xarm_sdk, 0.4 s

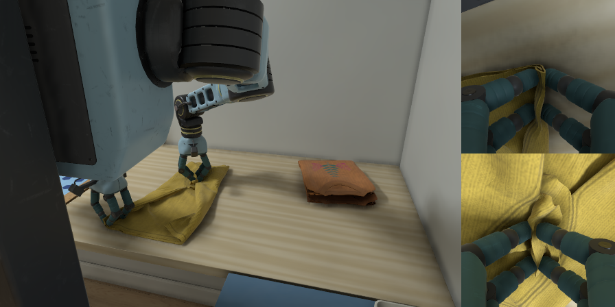R 520 3 18, 0 0 -100, -44 90 0, 0, tips 19 -11 129, 19 5 127, -19 6 129, -19 -7 129. L 265 111 18, 1 0 -100, 32 95 0, 0, tips 19 10 128, 19 -6 127, -19 -8 128, -19 8 128. Base. Camera -325 -361 465, 89 26 -38, 27 -96 -2
right.set_servo_cartesian([520.3, 2.5, 18.4, -179.9, 0.3, -153.9])
right.set_gripper_position(0)
right.move_thumb(18.8, -10.6, 129.2)
right.move_index(18.6, 5.2, 126.9)
right.move_middle(-18.6, 6.4, 128.5)
right.move_ring(-18.6, -7.5, 128.9)
left.set_servo_cartesian([264.5, 110.8, 17.7, 179.9, 0.4, 161.5])
left.set_gripper_position(3)
left.move_thumb(18.8, 10.2, 127.9)
left.move_index(18.6, -6.4, 126.8)
left.move_middle(-18.6, -8.3, 127.6)
left.move_ring(-18.6, 7.9, 127.7)
base.move(0.0, 0.0, 0.0)

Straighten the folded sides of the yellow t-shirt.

right.set_servo_cartesian([520.2, 2.3, 16.5, -180.0, 0.3, -153.9])
right.move_thumb(18.2, 15.4, 113.2)
right.move_index(18.6, -26.8, 102.3)
right.move_middle(-18.6, -27.7, 101.6)
right.move_ring(-18.6, 27.1, 101.6)
left.set_servo_cartesian([263.9, 109.3, 21.4, 180.0, 0.3, 162.0])
left.set_gripper_position(0)
left.move_thumb(18.8, -12.9, 114.7)
left.move_index(18.6, 24.5, 103.8)
left.move_middle(-18.6, 24.7, 103.4)
left.move_ring(-18.6, -25.1, 102.7)
base.move(-0.1, 0.0, 0.0)
